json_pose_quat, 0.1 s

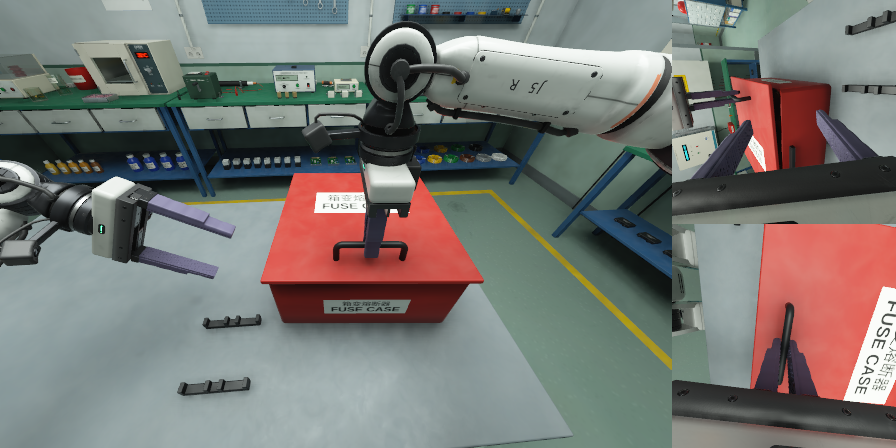R 410 -91 1020, 0 0 -100, 100 -9 0, 12. L 433 179 1006, -5 -85 -52, -8 52 -85, 100. Base. Head -5 42. Camera 154 -7 1308, 74 -7 -67, -9 -100 0
{"right": {"position": [0.410, -0.091, 1.020], "rotation": [0.001, -0.737, -0.676, 0.002], "gripper": 0.012}, "left": {"position": [0.433, 0.179, 1.006], "rotation": [0.044, 0.023, -0.872, 0.488], "gripper": 0.100}, "base": [0.000, 0.000, 0.000], "head": [-0.088, 0.732]}

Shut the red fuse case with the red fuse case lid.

{"right": {"position": [0.409, -0.091, 1.017], "rotation": [0.000, -0.737, -0.676, 0.001], "gripper": 0.006}}
